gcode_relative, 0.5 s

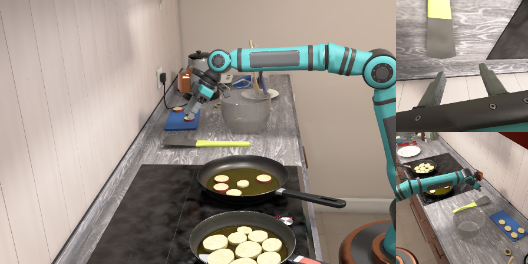R 785 -402 141, 56 -9 -82, 16 99 1, 60. Camera 1311 1169 717, -31 -88 -37, -93 35 -5

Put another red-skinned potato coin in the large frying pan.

G91 G1 X-15.4 Y-120.7 Z-0.1 A-0.3 B-0.1 C-15.2 S59.8
